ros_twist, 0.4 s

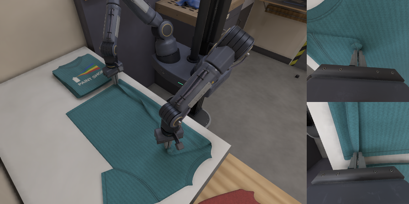R 440 -231 30, 0 0 -100, 100 0 0, 4. L 546 269 33, 0 0 -100, 86 -51 0, 3. Base. Camera 867 484 756, -48 -45 -75, -69 73 0

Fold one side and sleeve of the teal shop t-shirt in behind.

right_twist: {linear: {x: 0.014, y: -0.001, z: -0.004}, angular: {x: 0.00, y: -0.02, z: 0.02}}
right_gripper: {position: 0.019}
left_twist: {linear: {x: 0.020, y: -0.005, z: -0.008}, angular: {x: -0.01, y: 0.01, z: -0.02}}
left_gripper: {position: 0.014}
cmd_vel: {linear: {x: 0.000, y: 0.000}, angular: {z: 0.000}}
